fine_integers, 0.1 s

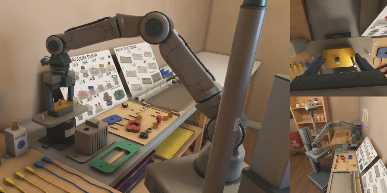R 475 440 155, -1 0 -100, 55 -83 -1, 92. Base. Camera -482 594 563, 82 -44 -35, -44 -89 9
47529,44017,15536,-30040,-9052,86,9166,0,0,0

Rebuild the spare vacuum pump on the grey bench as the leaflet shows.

47536,44038,15517,-30028,-9060,94,10166,12,1,2
